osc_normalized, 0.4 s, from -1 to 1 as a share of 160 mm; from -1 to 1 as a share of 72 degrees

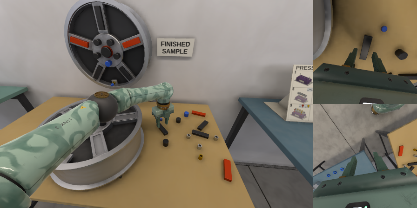R 391 -421 282, 1 0 -100, 0 100 0, 50. L 667 182 53, 0 1 -100, 78 -63 -1, 44. Base. Head 21 34. Camera 194 32 527, 77 30 -56, 37 -93 0

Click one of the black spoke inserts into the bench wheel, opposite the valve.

[0.000, 0.000, 0.000, 0.000, 0.000, 0.000, 0.09, -0.002, -0.002, -0.024, 0.000, 0.000, 0.000, 0.20, 0.000, 0.000, 0.000, 0.000, 0.000]
